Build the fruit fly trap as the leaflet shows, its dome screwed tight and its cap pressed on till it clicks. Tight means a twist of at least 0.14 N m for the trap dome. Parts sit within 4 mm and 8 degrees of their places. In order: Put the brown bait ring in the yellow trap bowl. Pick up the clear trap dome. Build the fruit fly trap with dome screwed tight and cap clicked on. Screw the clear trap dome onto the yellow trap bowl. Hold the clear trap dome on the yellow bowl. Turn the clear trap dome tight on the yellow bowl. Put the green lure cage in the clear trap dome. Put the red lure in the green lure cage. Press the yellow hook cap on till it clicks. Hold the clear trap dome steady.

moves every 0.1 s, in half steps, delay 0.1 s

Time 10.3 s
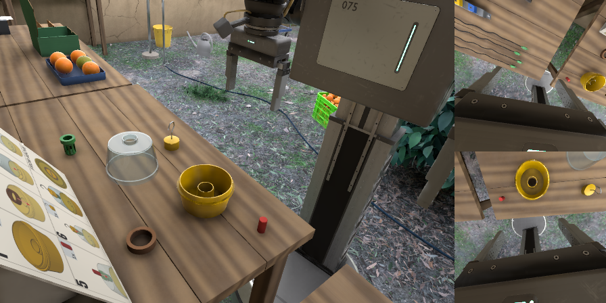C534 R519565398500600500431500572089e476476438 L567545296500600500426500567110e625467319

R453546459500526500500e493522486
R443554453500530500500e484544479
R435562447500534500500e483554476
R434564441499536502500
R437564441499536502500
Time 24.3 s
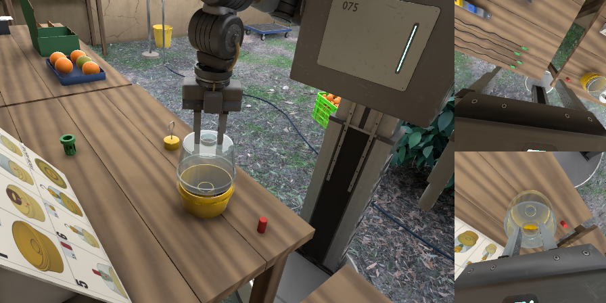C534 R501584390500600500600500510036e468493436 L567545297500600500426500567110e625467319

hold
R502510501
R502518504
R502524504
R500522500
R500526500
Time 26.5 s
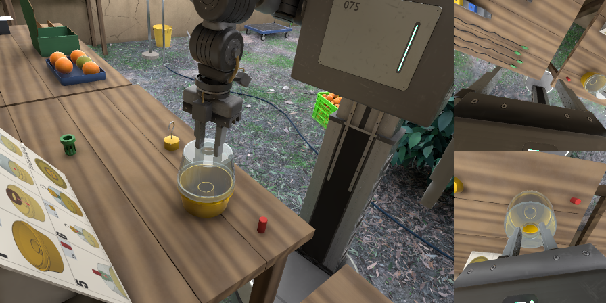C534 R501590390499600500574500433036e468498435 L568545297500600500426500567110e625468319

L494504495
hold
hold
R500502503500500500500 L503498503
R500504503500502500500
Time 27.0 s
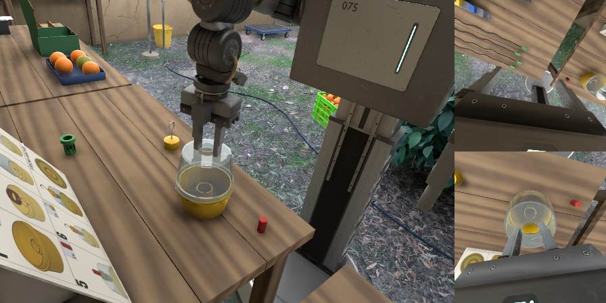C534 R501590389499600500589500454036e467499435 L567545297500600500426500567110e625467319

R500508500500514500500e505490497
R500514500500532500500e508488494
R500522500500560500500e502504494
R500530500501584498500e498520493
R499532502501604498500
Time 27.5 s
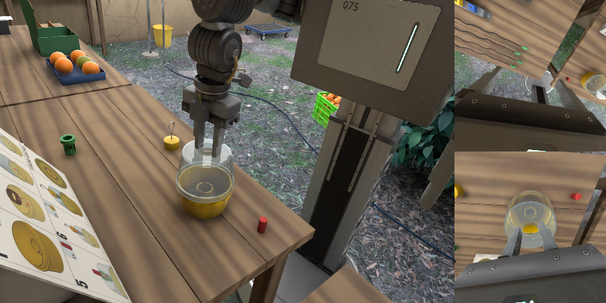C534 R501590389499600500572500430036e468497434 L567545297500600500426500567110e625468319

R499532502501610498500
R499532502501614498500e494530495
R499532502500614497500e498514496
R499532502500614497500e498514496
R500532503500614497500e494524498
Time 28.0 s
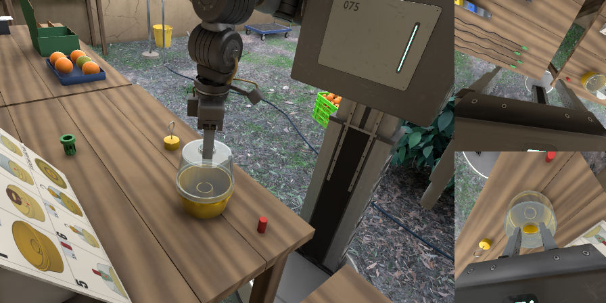C534 R501590389499600500484500401036e468498434 L568545297500600500426500567110e625467319

R500532503498616499500e490532500
R500532503498616499500e490534500
R500534503498612499500e498518496
R499534504500606500500e502506494
R499534504500586500500e499512494
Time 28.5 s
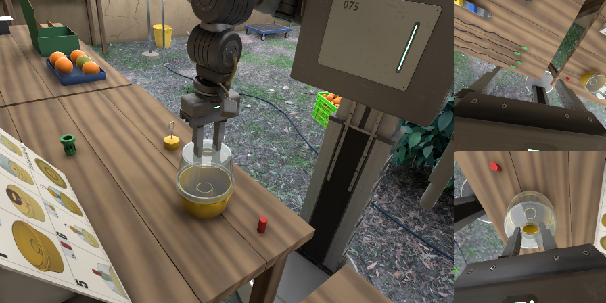C534 R501591389500600500405500468036e468498434 L567545297500600500426500567110e625468319

R500534503500560500500e497520495
R502532504500532500500
hold
hold
hold
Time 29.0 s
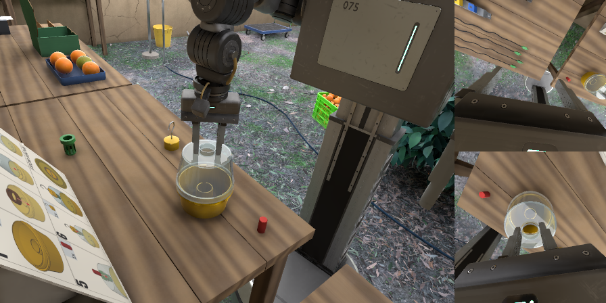C534 R500591389500600500400500495036e468498434 L567545297500600500426500567110e625468319

R502524504
R502516504
R502508504
R502502504501500498511
hold
R500500503
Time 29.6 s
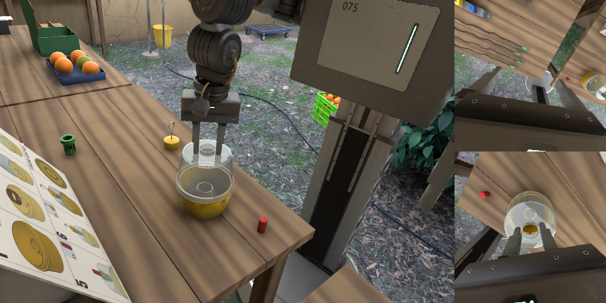C534 R501590389500600500400500495046e468498435 L567545297500600500426500567110e625468319

hold
R499502502500498500500
R500502500500486500500
R500500500500470500500
R500500500500442500500
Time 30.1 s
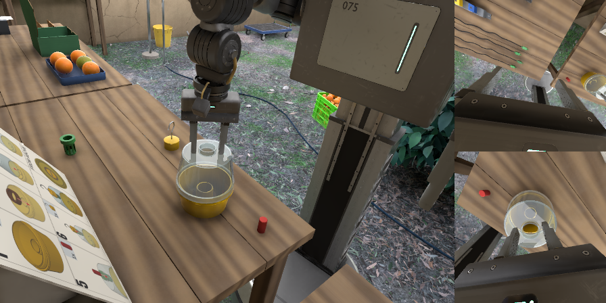C534 R501591389500600500401500488047e468498435 L567545297500600500426500567110e625467319

R500502500500416500500
R500502500500400500500e505488497
R500500500500394500500
R500502500500392500500
R500502500500394500500e507488498
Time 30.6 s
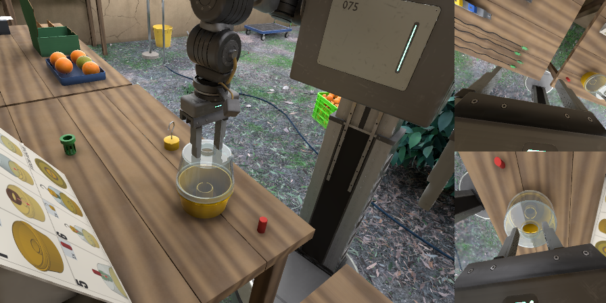C534 R501590389500600500437500422047e469495434 L567545297500600500426500567110e625467319

R502502501500392500500
R502502501500392500500
R500502500500394500500
R500502500500394500500e508486496
R500502500500392500500
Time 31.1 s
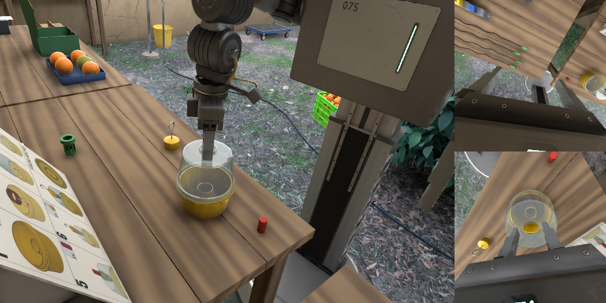C534 R501590389500600500533500406047e470492434 L567545297500600500426500567110e625468319

R500502500500392500500
R500502500500392500500
R500502500500394500500
R499504502500396500500e507488498
R499504502500404500500
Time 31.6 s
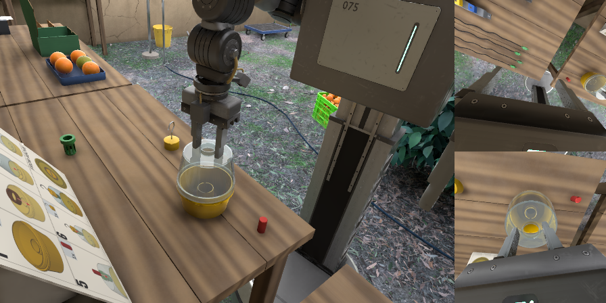C534 R501590389500600500592500462047e472489434 L567545297500600500426500567110e625468319

R499504502500424500500
R500504500500450500480
R500504500500474500500
hold
hold
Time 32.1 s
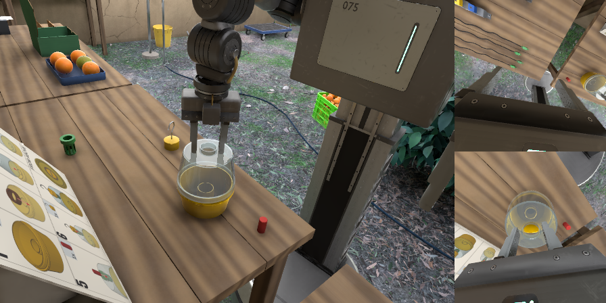C534 R501590389500600500599500510037e472488433 L567545297500600500426500567110e625468319

hold
hold
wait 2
R499510502500516500500
R499518502500532500500
R499528502500554500500
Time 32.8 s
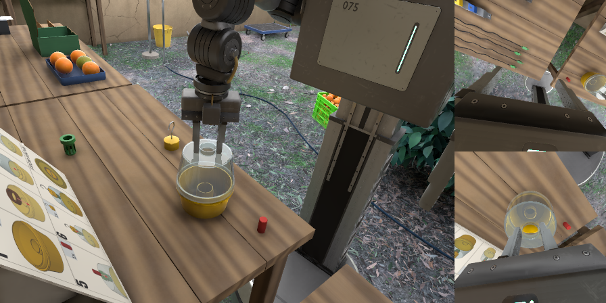C534 R501590389500600500600500501037e472488434 L567545297500600500426500567110e625468319

R499538502500570500500e493530489
R499540502500586500500e493532489
R499540502501598498500e492534491
R499540502501606498500
R499542502501608498500
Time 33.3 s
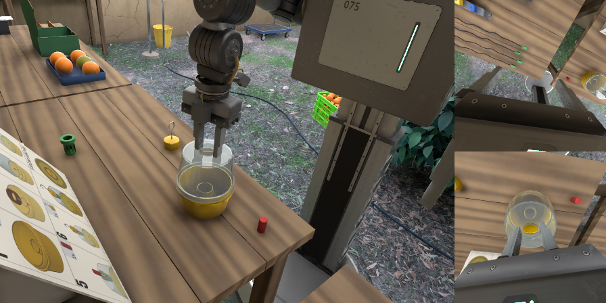C534 R501590389499600500575500434037e471491433 L568545297500600500426500567110e625468319

R497542503501610498500
R497542503501608498500e491536492
R497542503500608497500
R497542503500608497500
R497544503500610497500
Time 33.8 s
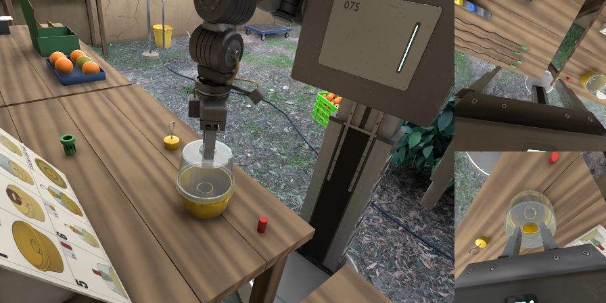C534 R501590389499600500482500402037e470494434 L568545297500600500426500567110e625468319

R497544503500610497500e488540496
R497544503500610497500e491536495
R494504498500470500500e499500502
hold
hold
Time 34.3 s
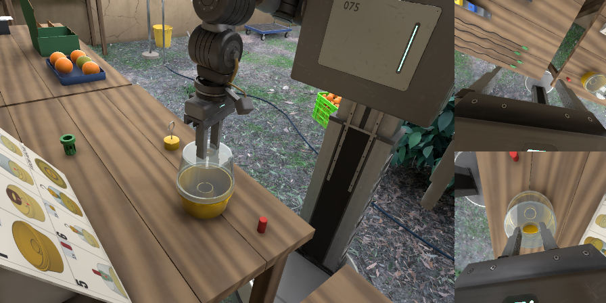C534 R500591389499600500464500407037e469495434 L567545297500600500426500567110e625468319

hold
L502500501
R502506501500506500500
R500510500500518500500
R500518500500534500500
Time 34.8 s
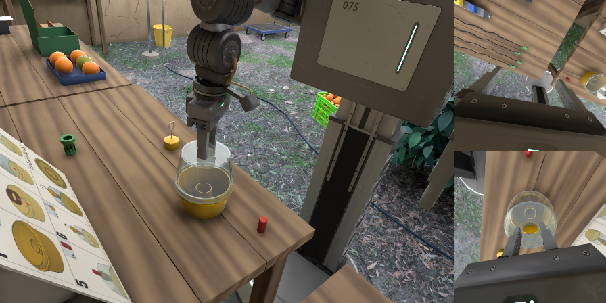C534 R500591389499600500464500407037e469495434 L567545297500600500426500567110e625468319

R501530498500552500500
R500538500500568500500
R500538500500584500500e492534494
R500540500498588499500e493532496
R500540500498580499500e493532496
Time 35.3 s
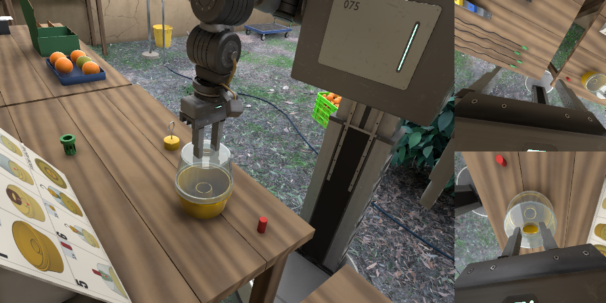C534 R500591389499600500418500442037e468498434 L567545297500600500426500567110e625467319

R502540501500568500500e495530493
R502540501500560500500
R502538501500552500500
R502538501500544500500
R502538501500532500500
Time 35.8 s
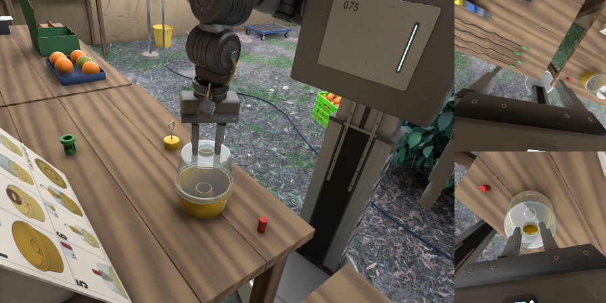C534 R500591389499600500401499488037e467499434 L567545297500600500426500567110e625468319

R503538500500518500500
hold
hold
R503538500500514500500
R503538500500528500500
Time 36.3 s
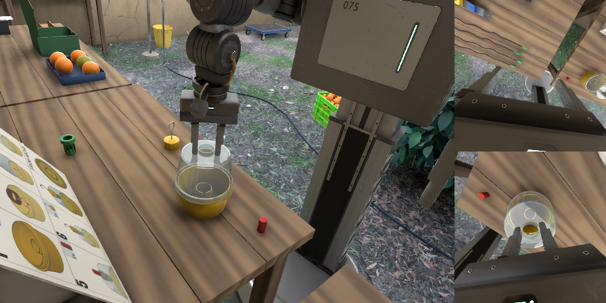C534 R500591389499600500400499498037e467500434 L567545297500600500426500567110e625468319

R503538500501536498500
R503538500501536498500
R503538500501524498500
hold
hold
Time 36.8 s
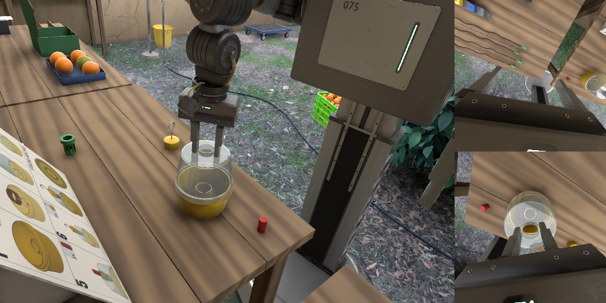C534 R500591389499600500402499520037e467501434 L567545297500600500426500567110e625468319

R503528500
R503520500
R503510500e501496498
R503502500500500500510e508482496
hold
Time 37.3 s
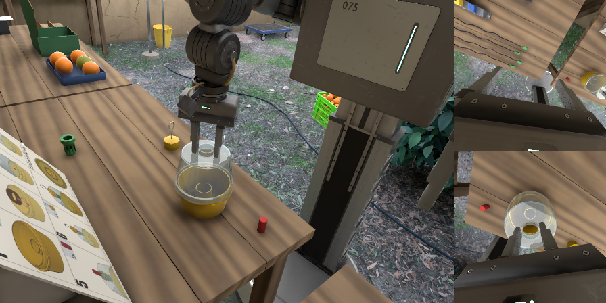C534 R500591388499600500402499519037e468499434 L567545297500600500426500567110e625468319

R502500501
R502502501
hold
R500502500500490500500
R500500500500480500500
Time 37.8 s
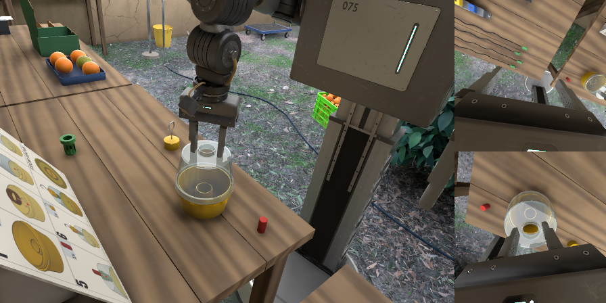C534 R500591389500600500402500517047e468498434 L567545297500600500426500567110e625468319

R500500500500474500500
R500502500500474500500
R500502500500482500500
hold
hold
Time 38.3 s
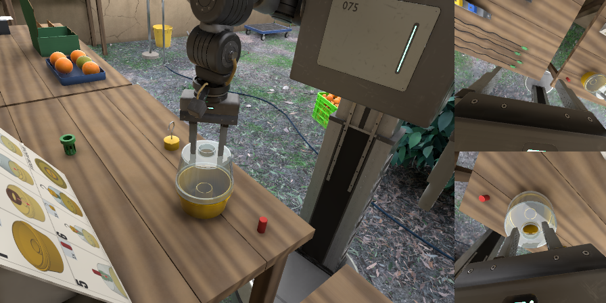C534 R500591389500600500400500500047e468498434 L567545297500600500426500567110e625468319

R500500500500500500481
hold
hold
hold
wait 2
R500510500500508500500
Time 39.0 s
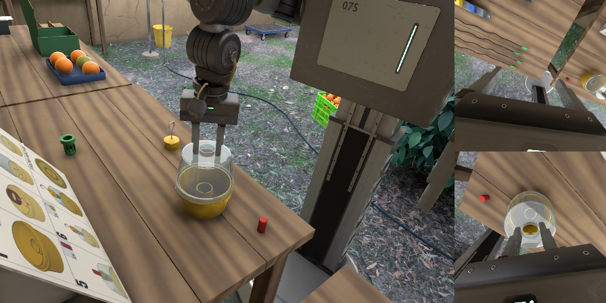C534 R500591389500600500400500500036e468498434 L567545297500600500426500567110e625468319

R500520500500514500500
R500528500500520500500
R500536500500524500500
R500538500501526498500
R499538502501526498500
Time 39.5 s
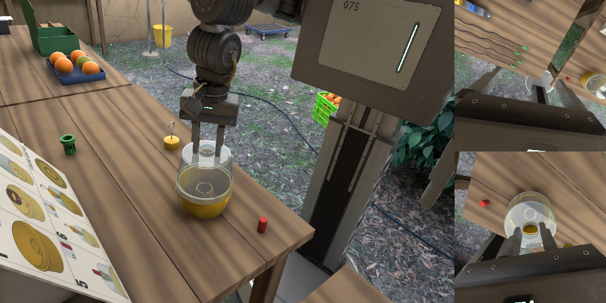C534 R500591389499600499401499515036e467499434 L568545297500600500426500567110e625468319

R499538502501518498500
hold
hold
R500528500
R500520500e502504494
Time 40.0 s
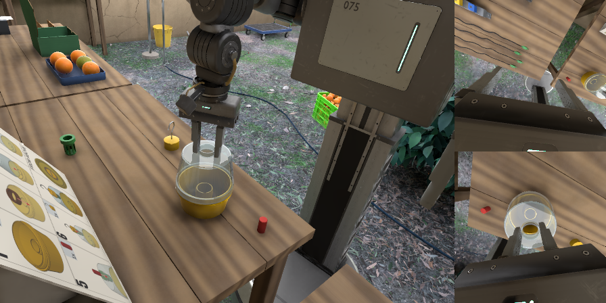C534 R500591389500600500403500525036e467500434 L568545297500600500426500567110e625468319

R500510500
R500502500500500500511
hold
R500500500
hold
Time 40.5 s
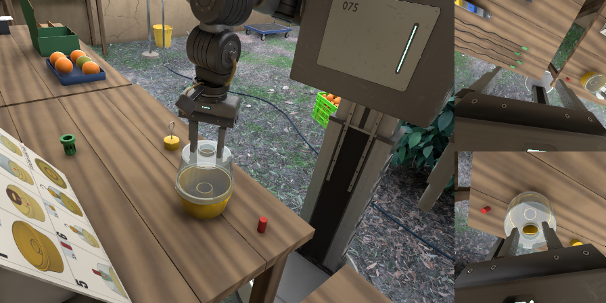C534 R500591388500600500403500525047e468498434 L567545297500600500426500567110e625468319

R502500501500498500500
R500502500500486500500
R500502500500472500500
R500500500500466500500
R500500500500466500500
R500500500500478500500
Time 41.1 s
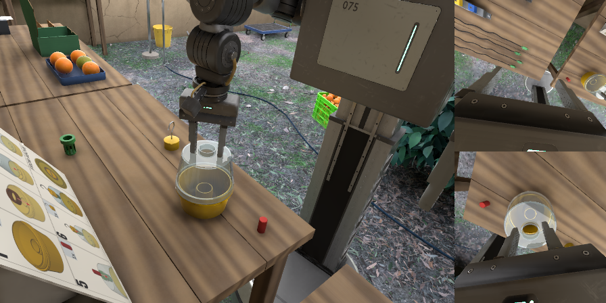C534 R500591388500600500400500507047e468498434 L567545297500600500426500567110e625468319

hold
hold
R500500500500500500480
hold
hold
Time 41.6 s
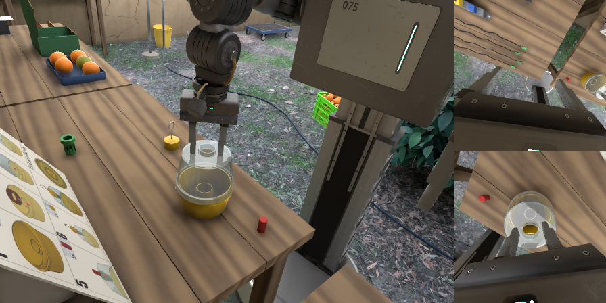C534 R500591388500600500400500500042e468498434 L567545297500600500426500567110e625468319

hold
hold
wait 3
R500510500500508500500
R502520501500516500500
R500528503500520500500
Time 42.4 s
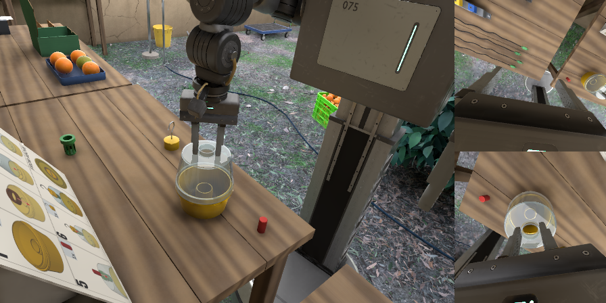C534 R500591388500600500400500504037e468498434 L567545297500600500426500567110e625467319

R500536503501524498500
R500538503501526498500
R500538503503526500500
R500538503503516500500
hold
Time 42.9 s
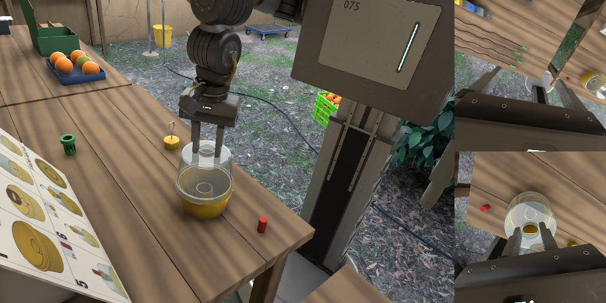C534 R500591388499600499403499524037e467500434 L567545297500600500426500567110e625468319

hold
R500528503
R500520503e501504496
R500512503
R500504503501502498510
